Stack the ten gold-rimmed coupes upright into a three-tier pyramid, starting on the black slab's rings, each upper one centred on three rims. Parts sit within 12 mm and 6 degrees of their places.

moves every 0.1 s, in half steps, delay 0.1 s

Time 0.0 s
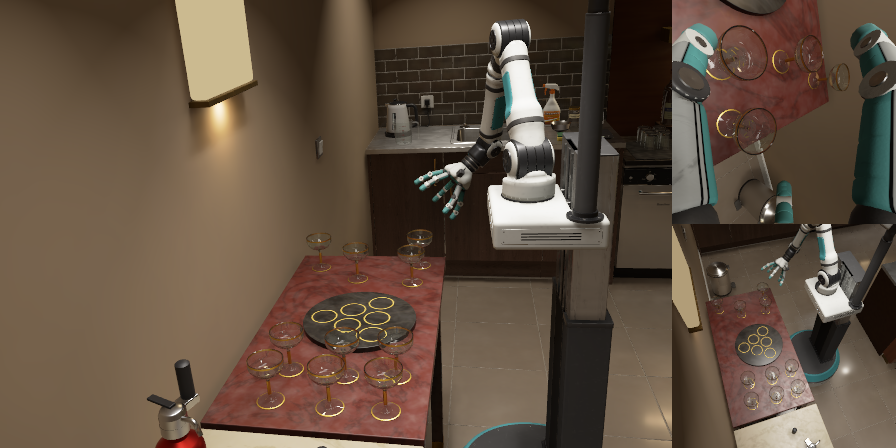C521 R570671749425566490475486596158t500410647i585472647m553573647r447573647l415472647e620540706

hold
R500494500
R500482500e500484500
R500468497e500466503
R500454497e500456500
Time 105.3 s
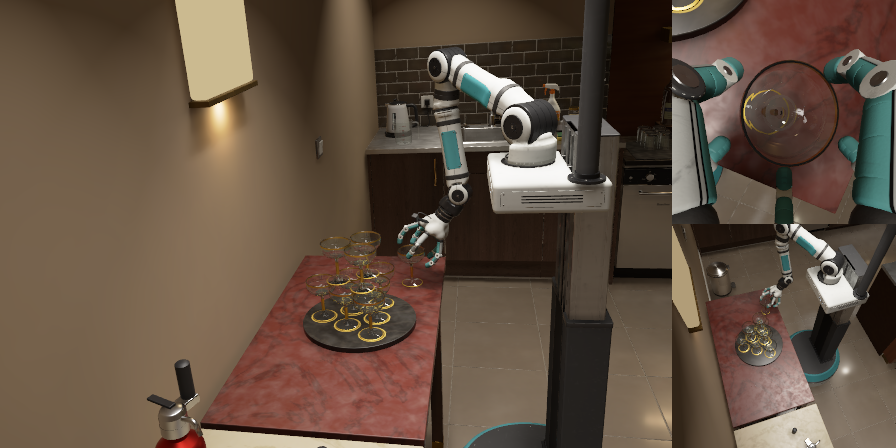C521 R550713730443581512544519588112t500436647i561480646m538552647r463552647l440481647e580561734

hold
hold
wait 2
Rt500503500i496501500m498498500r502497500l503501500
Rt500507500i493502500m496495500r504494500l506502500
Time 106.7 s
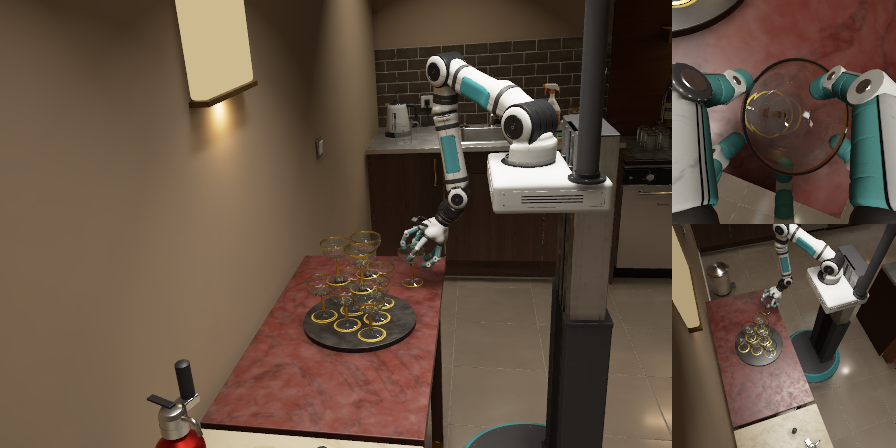C521 R550714730443581512544518588084t500446646i539487645m531545646r475534645l460487645e579562734

R500486497t500517497i487504497m487480496r508489497l513504497
R498464497501502502500m488479495
R488438494501504502500t500515498i499501500m491480496r502498500l503501500
R476416486500506500500t500512499i505499502m493483498r500501501l499500501
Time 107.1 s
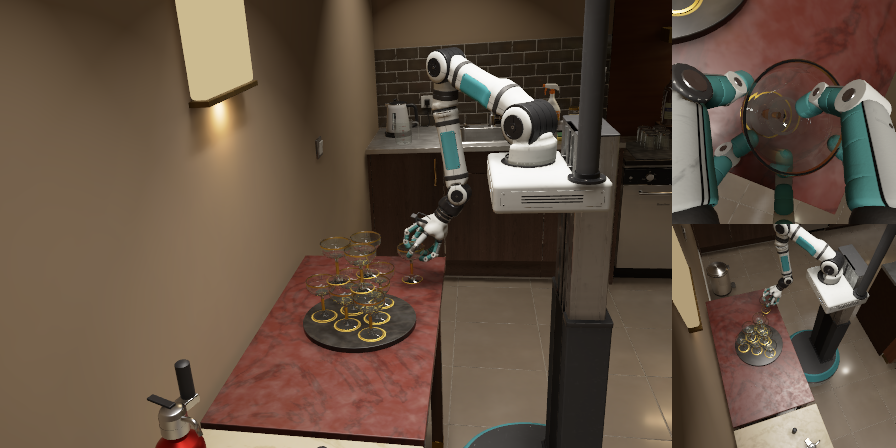C521 R549706730442581513546518587078t500447646i528491642m530545646r480528644l468490643e579554730

R465408479500508500500t500510499i508497503m496486498r498504501l496499501
R457406475500508500500t500508499i509497503m497488499r497505501l494498501
R452408475500510500500t500506499i508497502m498490499r496505501l493497501
R450410473500510500500r497504501l495498501
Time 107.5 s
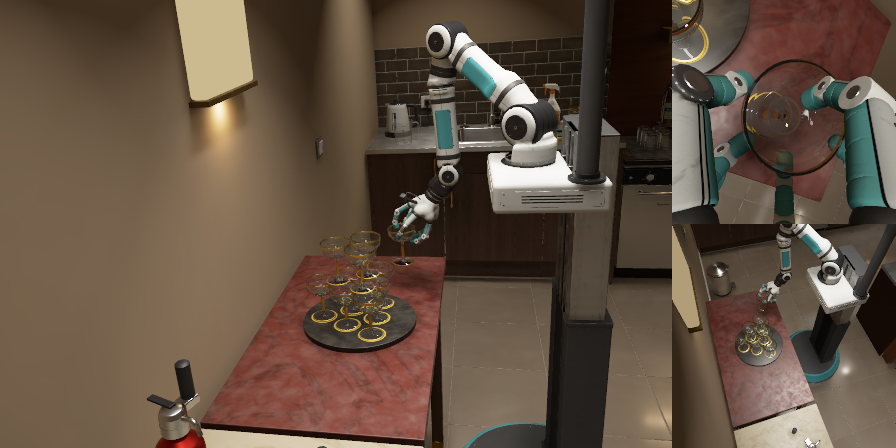C521 R540686725444581517552518584082t500447647i537488645m531545647r477532645l462488645e578534711

R452410472500510500500t500509499i499500499m495486498r500499500l501500500
R452410472501512502500t500514498i492503498m492481496r505493498l508503498
R452410469501512502500t500516497i488504497m489478495r507490497l512504497
R457410465500512500500i491503497
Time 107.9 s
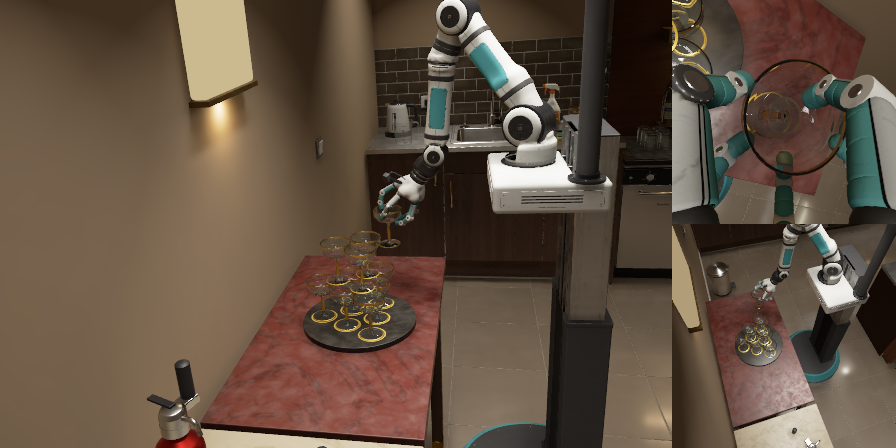C521 R529667719446581523559517579079t500448647i532490644m531545647r480528644l467490644e585518690

R461412464498510501500t500513498i499500500m492482497r501499500l501500500
R464416462498508501500t500510498i506498501m494485497r497504501l495498501
R470424463501506502500t500507499i510497503m497489498r495507502l492497502
R476438460t500506499i510497502m497491499l492497502
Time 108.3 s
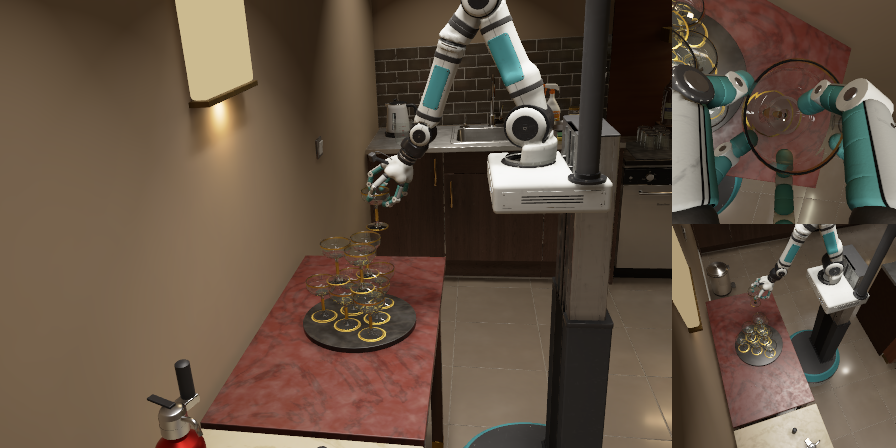C521 R520649710447581526564518575081t500447647i534489644m532545647r478531645l464488644e598509675

R482450461i506498502m496490499l495499501
R485458458498496501500t500509499i499500500m494485498r501498500l502501500
R487464454498494501500t500513498i491503498m490480496r505492498l509503498
R487474449500494500500t500516497i488504496m488478495r507490496l513504496
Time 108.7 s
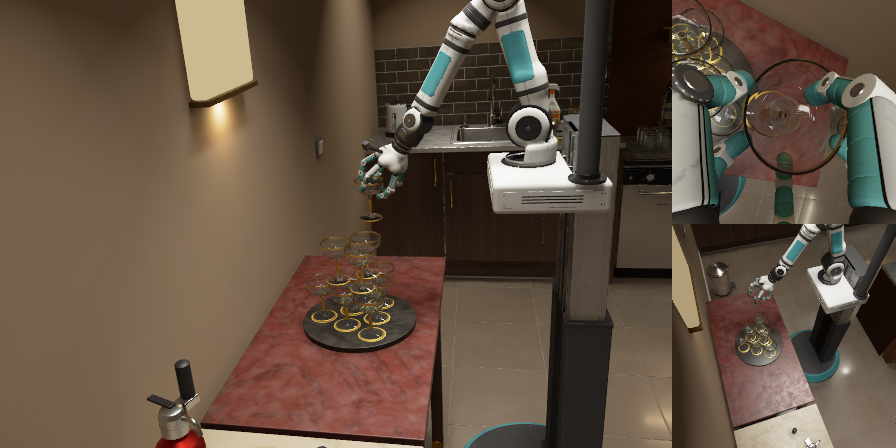C521 R517640701446581525562518576081t500447647i536488645m532544647r477531645l463488645e607506669

R485480440500494500500t500515497i492503497m489480495r505494497l508502497
R483488427500494500500t500512498i501500500m493483497r500501500l499500500
R476494412500494500500t500509499i507498503m495486498r497505502l494498502
R473498406t500507499i509497503m497488498r495507502l492498502
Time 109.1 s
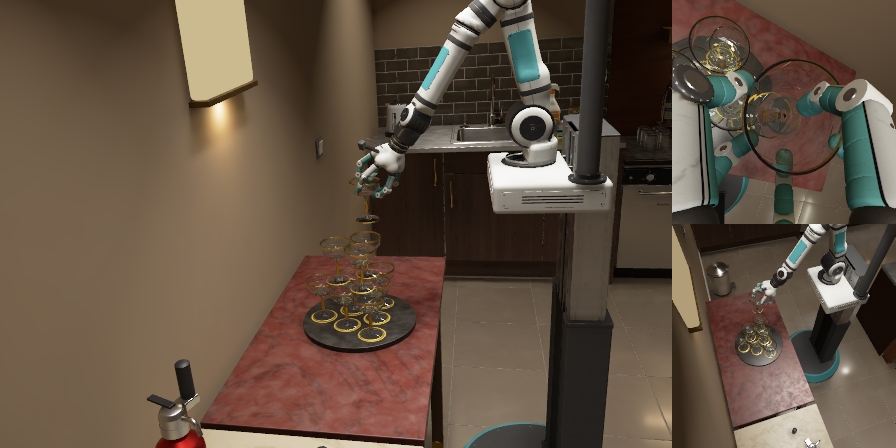C521 R512637684446581523559517579079t500447647i532490644m531544647r479529644l466489644e608506665

R473500406t500506499i508497502m497490499l493498502
R477504423498502501500
R480510449t500510498i498500499m494486497r502498499l503501499
R487508474t500515497i491503497m490481495r506492497l510503497
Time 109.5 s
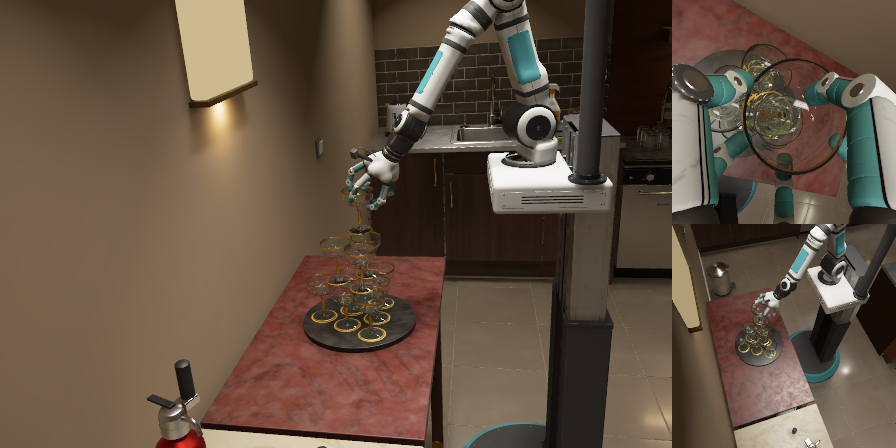C521 R506639667446581524559517579084t500447647i539487645m532544647r476533645l461488646e602507661

R497502493t500517497i488504496m488478495r507490497l512504496
Rt500516497i492503498
Rt500514498i499500500m492481496r501499500l501500500
Rt500511498i506498502m494485497r498503501l496498501
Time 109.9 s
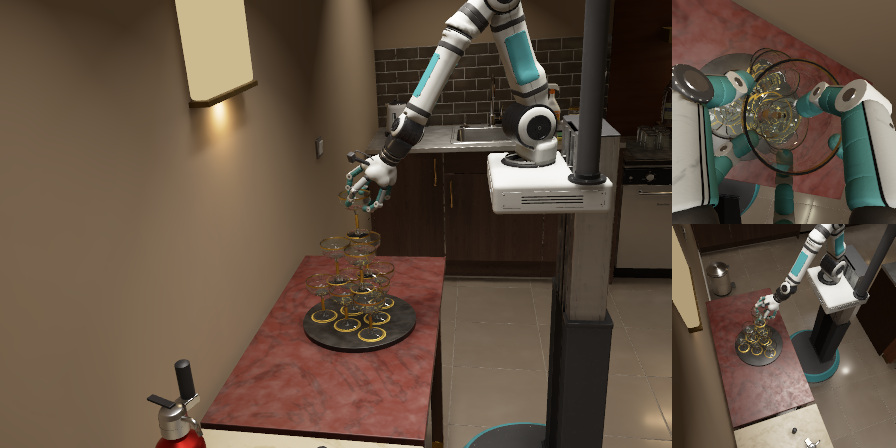C521 R506639666446581523559518578078t500447647i528491642m531544647r480528643l468490643e601507661

Rt500508499i509497503m496487498r496505502l494498502
R502498503t500507499i509497503m497489499r495506502l493498502
R502498506t500506499i507498501m497490498l495498501
Rt500509499i501500500m495487498r500500499l500499500
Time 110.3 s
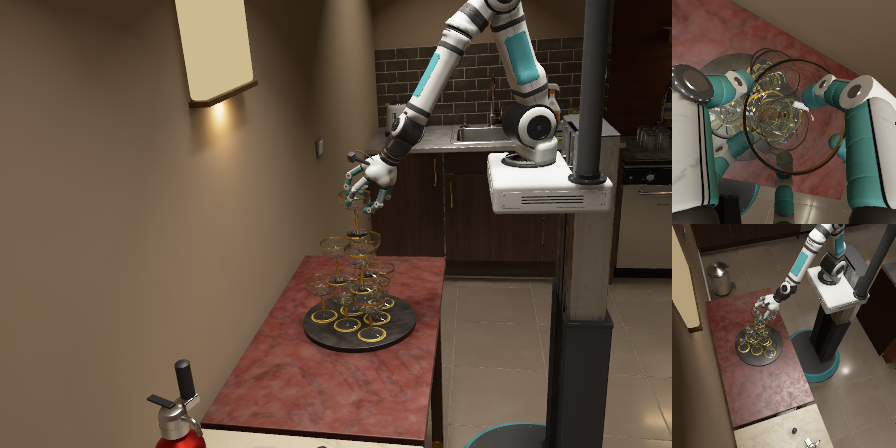C521 R506640666446581523559518579084t500447647i538487646m532545647r476533646l461488645e601508661

R504496505t500512498i494502498m492483497r504495498l506502498
Rt500516497i489504497m489479495r507491497l511504497
R504498502t500516497i490503497m489478495r506492497l510504497
R501500502t500514497i497501499m491481496r502497499l503501499
